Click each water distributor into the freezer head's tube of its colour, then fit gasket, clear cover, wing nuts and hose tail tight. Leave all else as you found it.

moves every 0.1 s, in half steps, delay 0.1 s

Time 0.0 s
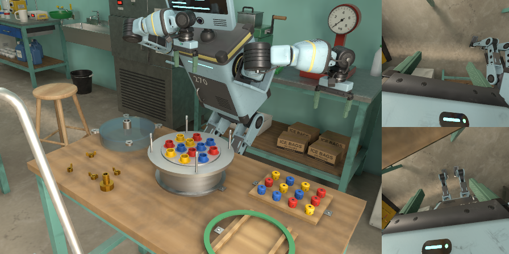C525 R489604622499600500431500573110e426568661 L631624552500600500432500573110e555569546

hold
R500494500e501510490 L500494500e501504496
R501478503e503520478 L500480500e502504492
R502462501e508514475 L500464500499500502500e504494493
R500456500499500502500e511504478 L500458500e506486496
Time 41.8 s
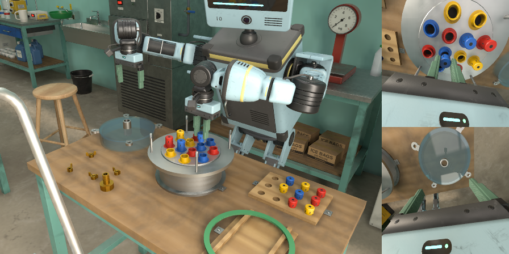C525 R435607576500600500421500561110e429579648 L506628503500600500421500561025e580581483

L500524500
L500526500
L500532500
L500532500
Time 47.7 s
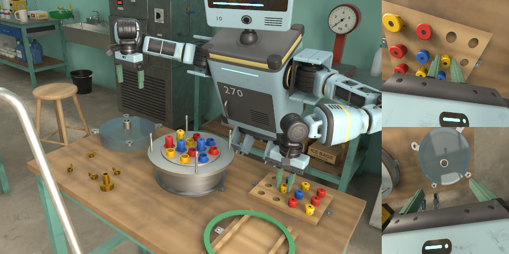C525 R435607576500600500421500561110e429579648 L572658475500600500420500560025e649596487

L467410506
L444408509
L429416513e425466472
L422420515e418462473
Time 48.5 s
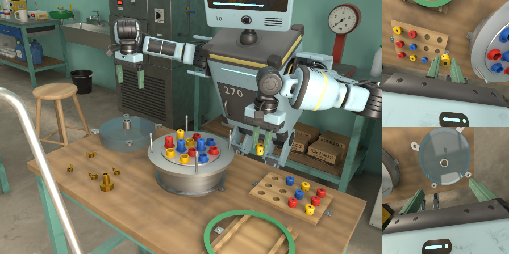C525 R435607576500600500421500561110e429579648 L548623479500600500420500560025e625583479

L395464519
L392482522
L390494521
L389500519e391486524
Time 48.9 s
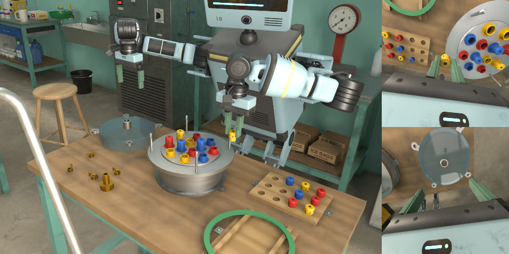C525 R435607576500600500421500561110e429579648 L526615483500600500420500560025e602578479

L389502519e391486532
L387500518e392490541
L389502519
L395504519
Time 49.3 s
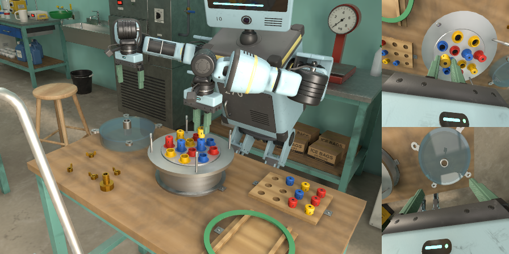C525 R435607576500600500421500561110e429579648 L502615487500600500420500560025e578576485

L407514516
L432530509
L458548505
L481554500
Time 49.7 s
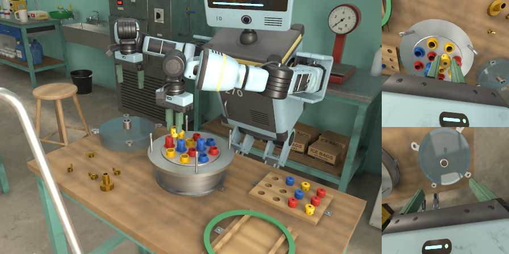C525 R435607576500600500421500561110e429579648 L482618491500600500420500560025e558576497

L496548499
L501528498
hold
hold
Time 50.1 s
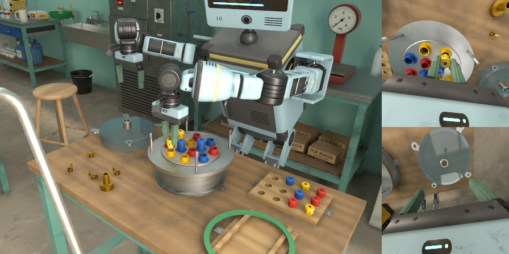C525 R435607576500600500421500561110e429579648 L480627491500600500420500560025e557581497

hold
hold
L501508503
L501518504503502499500
L501522503
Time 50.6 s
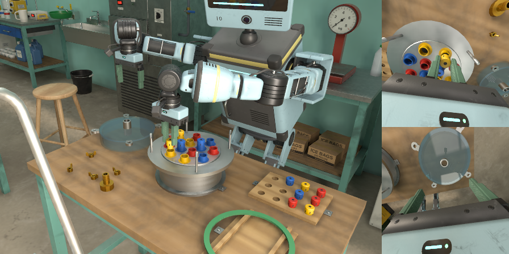C525 R435607576500600500421500561110e429579648 L480628492500600500420500561025e557582497

L499522502
L500526500
L500530500
L500532500
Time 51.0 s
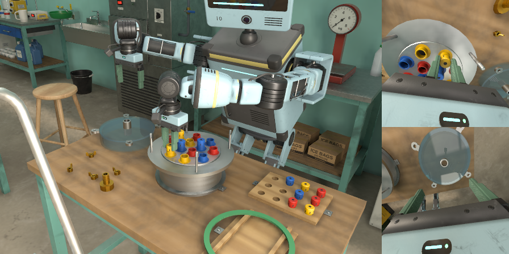C525 R435607576500600500421500561110e429579648 L480633492500600501421500561025e557584496

L500540500
L500542500
L501538498
L501520498
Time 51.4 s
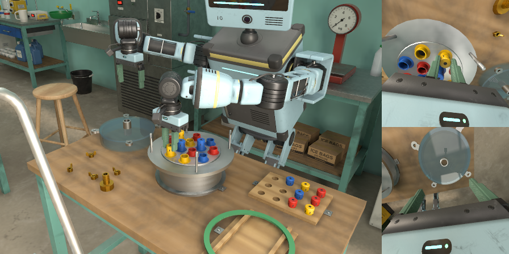C525 R436607577499600500421500561110e429579648 L480633492499600500421499561025e557585496

L501504498
L500500500
hold
L501498498
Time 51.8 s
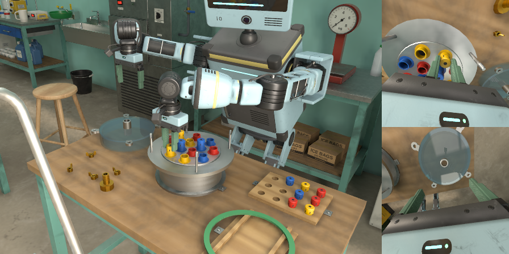C525 R435607576500600500421500561110e429579648 L480633492500600500421500561025e557585496

hold
L501498498500500500512
hold
hold
L499500502
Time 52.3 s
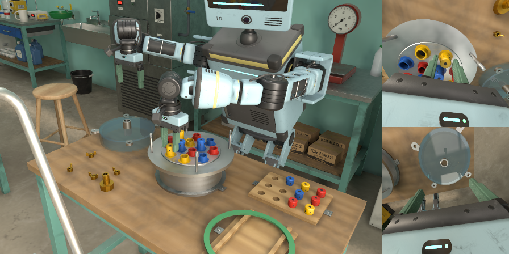C525 R435607576500600500421500561110e429579648 L480633492500600500421500561037e557585496

L499498502
L499478502
L504456501
L519438500
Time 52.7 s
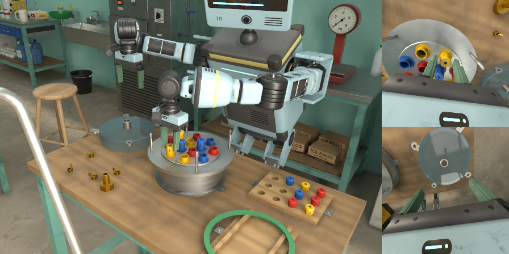C525 R435607576500600500421500561110e429579648 L480631492500600501421500561037e557584496

L539434496
L570454493
L597480494
L612496492
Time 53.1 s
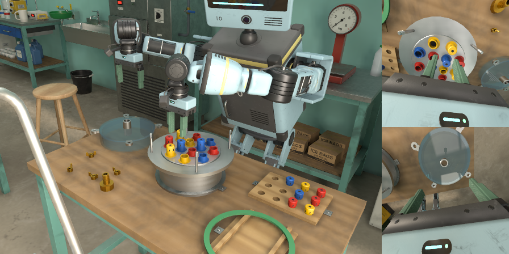C525 R435607576500600500421500561110e429579648 L488619492500600500421500561037e565578492

L614500491e606496452
L612502492e609498462
L612500492e604504471
L614502493
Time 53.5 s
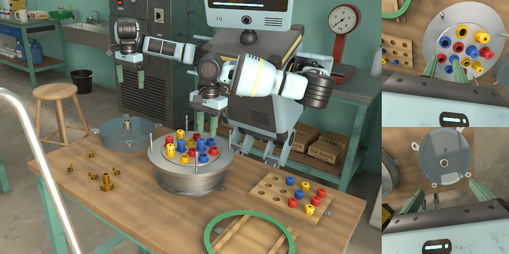C525 R435607576500600500421500561110e429579648 L512618490499600500421500561037e588577481

L612504492
L612514492
L610524491
L604540492501500498500
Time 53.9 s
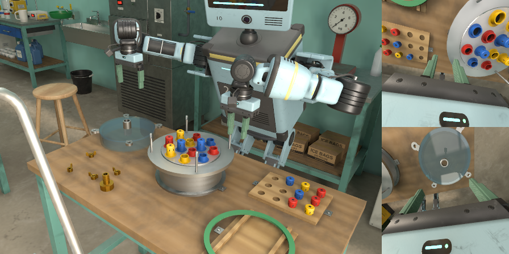C525 R435607576500600500421500561110e429579648 L536619488499600500421499561037e612580478

L599550494
L594560495
L590566494
L588568493
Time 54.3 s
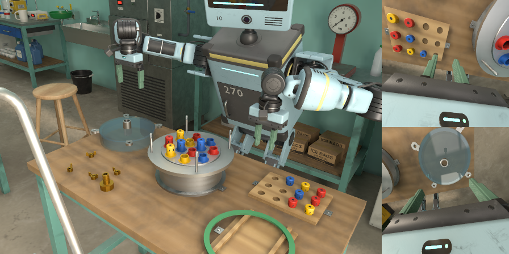C525 R435607576500600500421500561110e429579648 L558629487500600500421500561037e634587481

L586566494
L573560494
L556554495
L532548498
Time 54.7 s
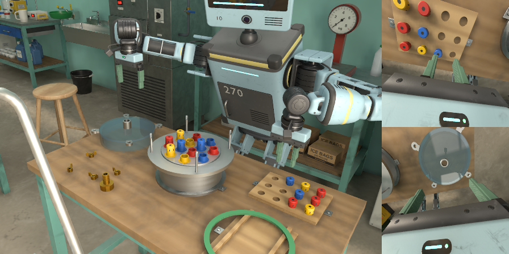C525 R435607576500600500421500561110e429579648 L576644485500600500421500561037e653592489

L515540499
L504522499
L502508501
hold
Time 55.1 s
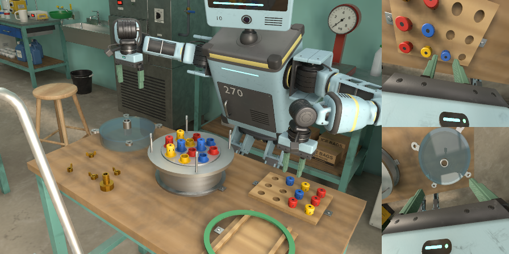C525 R435607576500600500421500561110e429579648 L581652485500600501421500561037e658594492

hold
hold
L498516499
L498532499498500499500
L497536501e495502496
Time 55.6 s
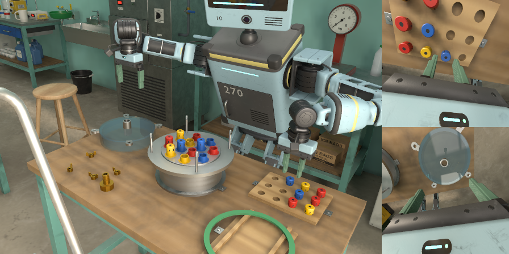C525 R435607576500600500421500561110e429579648 L581653485500600500421500561037e658595492

L499532502
L500518500
hold
hold
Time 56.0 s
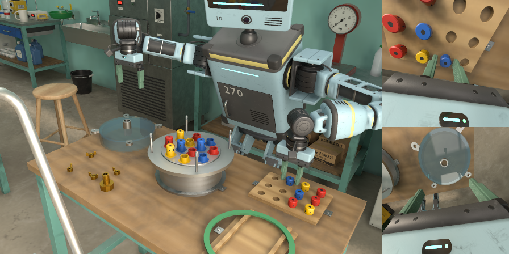C525 R435607576500600500421500561110e429579648 L581660485500600500421500561037e657596491

L500500500500498500478
hold
L500500500500500500500
hold
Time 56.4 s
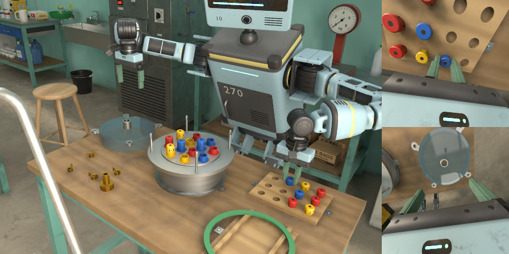C525 R435607576500600500421500561110e429579648 L581660485500600500420500561026e657596491

hold
hold
L500478500
L497452501
L484428505
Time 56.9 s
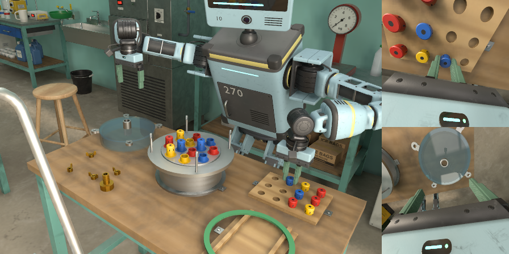C525 R435607576500600500421500561110e429579648 L581658485500600500421500561025e657595491

L467414512
L445414522
L428422529e427470459
L421428531
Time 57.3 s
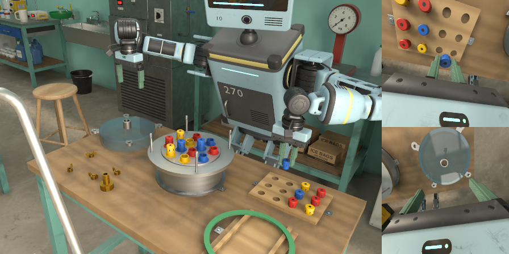C525 R435607576500600500421500561110e429579648 L574641488500600499421500561025e651591487

L421428531
L420428533
L418434532
L411444534e401460487
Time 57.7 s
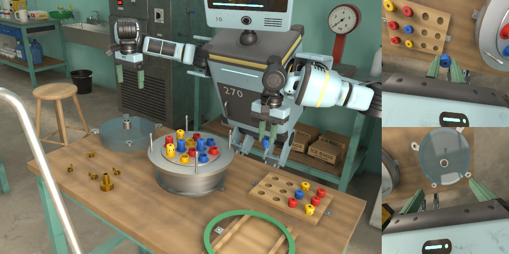C525 R435607576500600500421500561110e429580648 L557625495501600499421501561025e631584480

L404456536e395460493
L401472539
L399486541
L399496539
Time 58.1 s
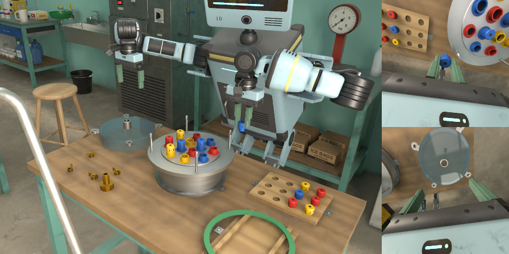C525 R435607576499600500421500561110e429579648 L536615502501600499421501561025e608576478

L404508536
L428532529
L454552519e460518508
L479556508e485518501
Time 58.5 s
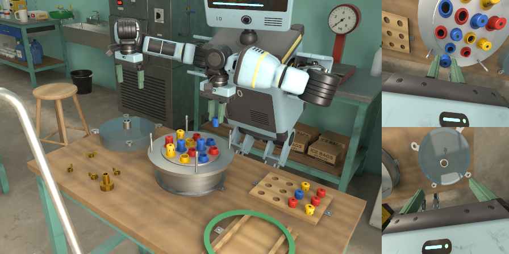C525 R435607576500600500421500561110e429579648 L517617510501600499421501561025e587576482

L493544502e497522497
L500526500e501518496
Le505504497
hold
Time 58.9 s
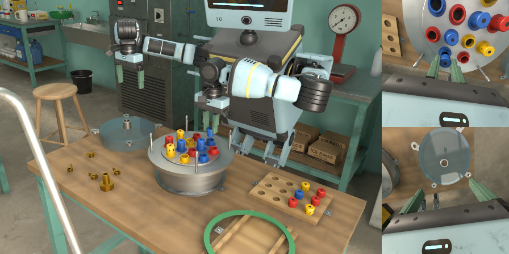C525 R435608576500600500421500561110e429580648 L514627511500600499421501561025e585580482

hold
hold
hold
L502510501502500501500
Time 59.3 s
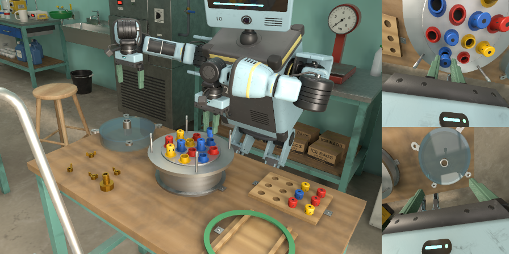C525 R435607576500600500421500561110e429579648 L514627511500600499421501561025e585580482

L502518501
L502524501
L502524501
L500528500
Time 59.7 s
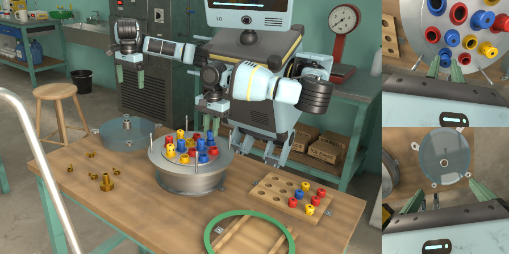C525 R435607576500600500421500561110e429579648 L514630511500600500421500561025e585582481

L500532500
L500532500
L501540498
L501542498
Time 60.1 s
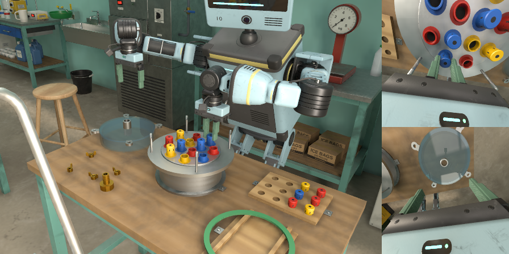C525 R435607577499600500421500561110e429579648 L514633511500600500421500561025e585584481

L503540499
L503522499
L502504501
L502500501
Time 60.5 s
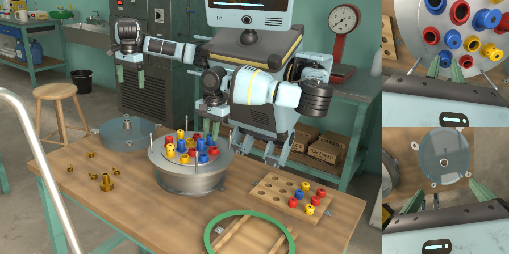C525 R435608577500600500421500561110e429579648 L514634511499600500421499561025e586584481

hold
hold
hold
L502500501503500499512
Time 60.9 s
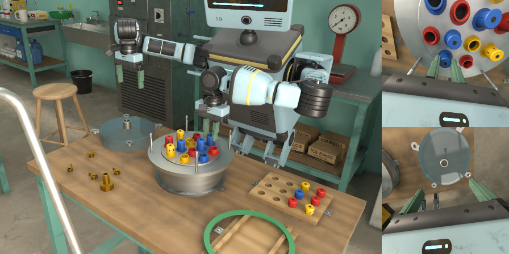C525 R435607576500600500421500561110e429579648 L514634511499600500421500561025e585584481

hold
hold
L498498499
L498496499
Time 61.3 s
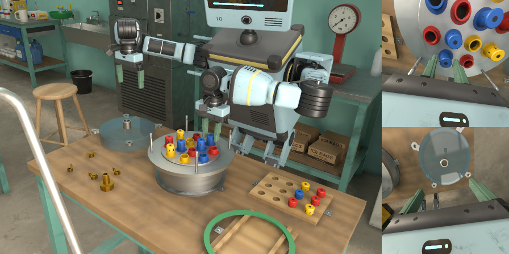C525 R435607576500600500421500561110e429579648 L514634511500600501421500561037e586584481

L500480500
L503458499
L509440490
L521436480
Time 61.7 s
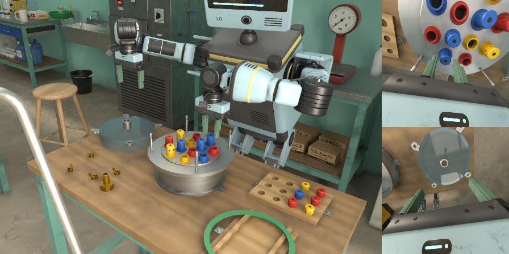C525 R435607576500600500421500561110e429579648 L514629511500600501421499561037e586582481

L545454458e554476490
L566478439
L577494430
L579502431
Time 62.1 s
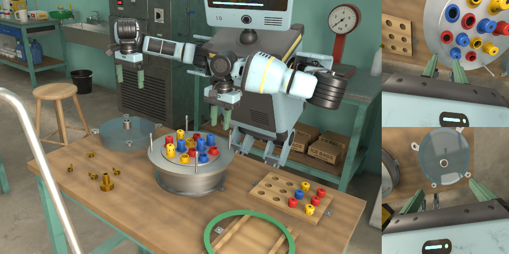C525 R435607576500600500421500561110e429579648 L523619503500600501421500561037e596577479

L577508430
L575516430
L575528432e581516503
L573538436
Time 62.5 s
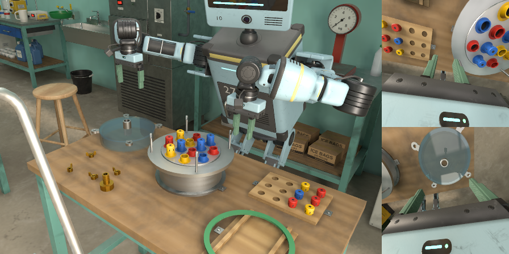C525 R435607576500600500421500561110e429579648 L540621488500600501421499561037e616581478

L568546438
L566552439498500499500
L565558441
L565558441
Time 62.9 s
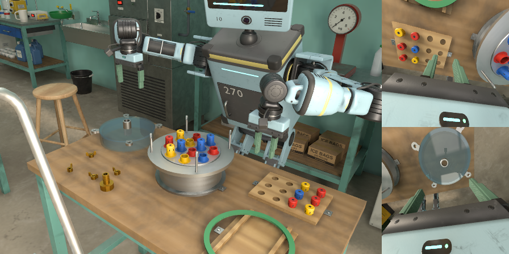C525 R435607576500600500421500561110e429579648 L555630474500600501421499561037e632587480

L565558441
L563556443
L551550453e535510516
L536544467e525506512
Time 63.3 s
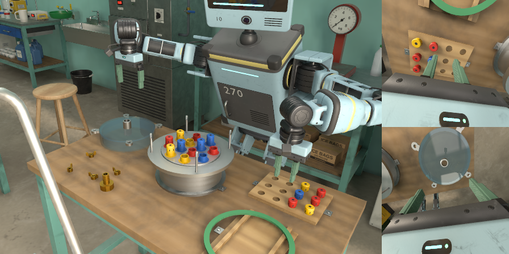C525 R435607576500600500421500561110e429579648 L569643462500600501421499561037e643592484

L519540481e515506507
L509538492
L503520497
hold
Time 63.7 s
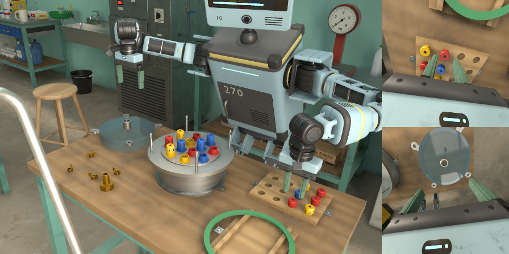C525 R435608576500600500421500561110e429579648 L575652457500600501421500561037e647594485

L500500500
hold
hold
L498514499
L498530499497502501500
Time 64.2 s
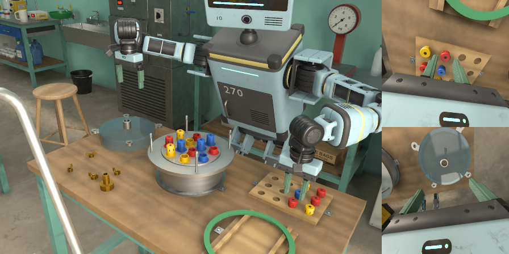C525 R435607576500600500421500561110e429579648 L575653457500600501421500561037e647594485

L500536500
L502530501
L500518500
L500506500
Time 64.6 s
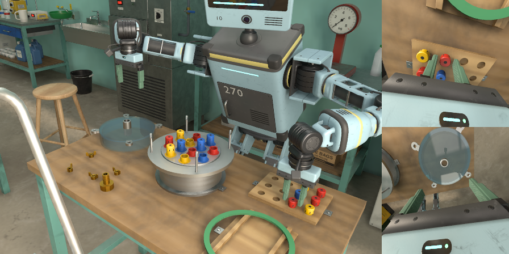C525 R435607576500600500421500561110e429579648 L575659457500600500421500561037e647596485

hold
L500498500500500500478
hold
hold
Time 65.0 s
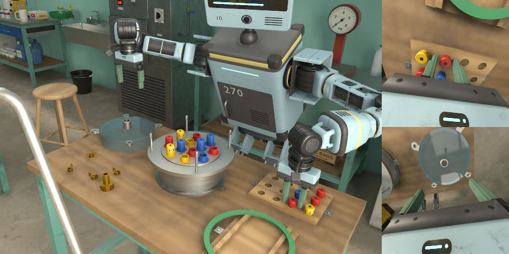C525 R435607576500600500421500561110e429579648 L575660457500600500421500562034e647596485

hold
hold
hold
L500478500
L497452501
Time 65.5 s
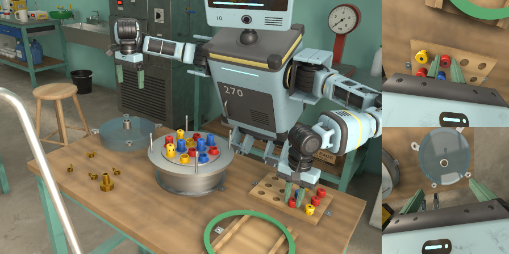C525 R435607576500600500421500561110e429579648 L575659457500600500421500562025e647596485

L486428512
L470416526
L452418543
L438428556e456474481
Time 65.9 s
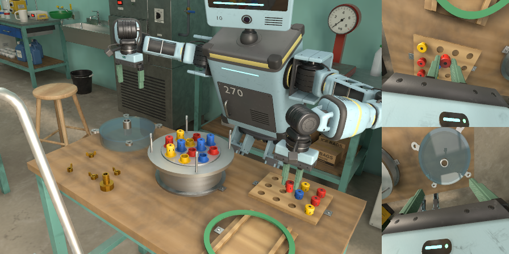C525 R435607576500600500421500561110e429579648 L570643461499600499421500561025e645593485

L432432560e445468480
L432432562
L432432562
L432436562
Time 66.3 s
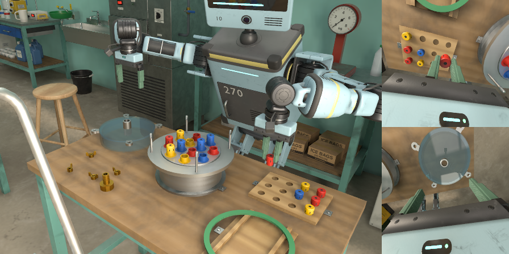C525 R435607576500600500421500561110e429579648 L556628474500600499421500561025e634587481

L429444563
L423452568e416466494
L420466571e410470498
L417478574502500501500e411474503
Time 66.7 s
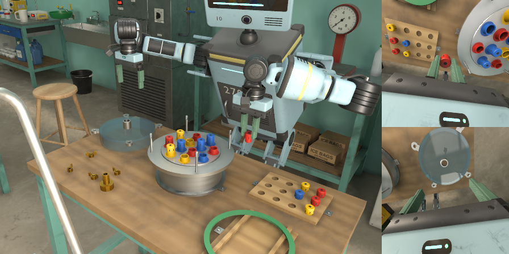C525 R435607576500600500421500561110e429579648 L540617488500600499421501561025e617580478

L415492573e405480509
L415498573
L415502575
L417502576
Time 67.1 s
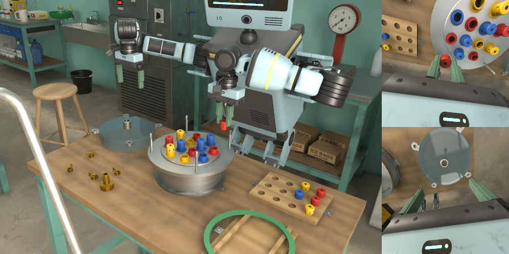C525 R435607576500600500421500561110e429579648 L522615504500600500421500561025e597575480

L420504571
L429512563e420492533
L447532546
L468548527
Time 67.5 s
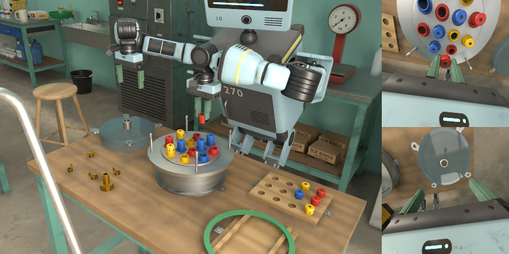C525 R435607576500600500421500561110e429579648 L505617518500600500421500561025e577574486

L486552512
L495546503
L500528500
hold
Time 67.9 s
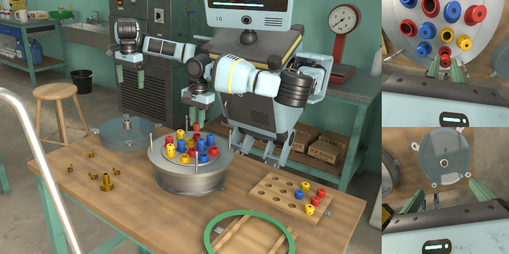C525 R435607576500600500421500561110e429579648 L502627521500600500421500561025e572579487

hold
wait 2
L501510498501498498500
L503522499
L500532500
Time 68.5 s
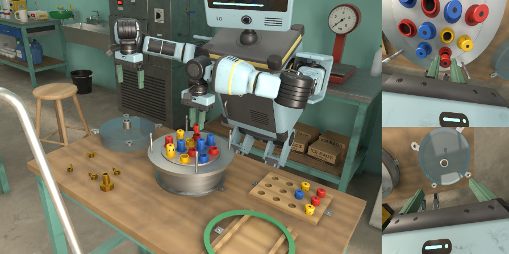C525 R435607576500600500421500561110e429579648 L502628521500600500421500561025e572580487

L500534500
L502538501
L503538499
L503540499
